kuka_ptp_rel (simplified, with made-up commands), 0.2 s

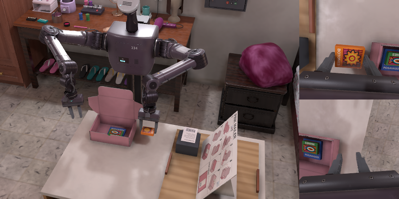R joints 124 46 -126 103 -61 18 -46, 534 -200 151, 16 18 -97, 23 -96 -14, 34. L joints 115 42 -117 103 -71 8 -31, 527 203 121, 16 -1 -99, 0 -100 1, 69. Torso joints 729. Base. Camera 1872 487 1450, -76 -16 -63, -21 98 1

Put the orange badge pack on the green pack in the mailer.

R: PTP_REL {A1 3.37, A2 11.89, A3 0.22, A4 2.20, A5 1.01, A6 8.44, A7 -20.45}
R: GRIP(34.9)
L: PTP_REL {A1 -0.35, A2 1.61, A3 -0.01, A4 2.94, A5 -0.76, A6 -0.33, A7 1.35}
L: GRIP(66.8)
SET_torso({t1 -0.9})
